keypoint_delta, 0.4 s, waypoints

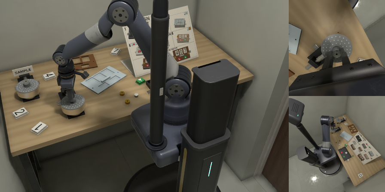R -331 902 1064, 0 100 0, 6 0 -100, 25. Base. Camera 994, 0 64 76, 100 0 0

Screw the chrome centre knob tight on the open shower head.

R500499500500499514502499484 B500500500
